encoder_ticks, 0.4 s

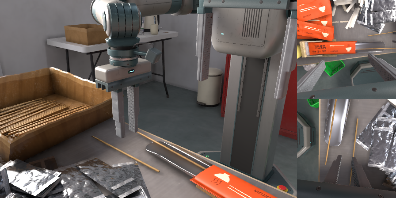R joints 88 10 -91 69 89 -87 -27, 701 -3 56, -1 1 -100, 100 -6 -1, 30. L joints 106 37 -94 84 102 -97 46, 677 255 228, 0 0 -100, 0 -100 0, 128. Torso joints 585. Camera 1104 441 366, -69 -63 -36, -68 74 0
3046,2157,1010,2831,3058,1055,1736,30,3250,2473,977,2998,3204,949,2576,128,585

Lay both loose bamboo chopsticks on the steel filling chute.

3051,2160,1002,2778,3063,1059,1646,30,3249,2474,977,2999,3204,950,2576,128,586
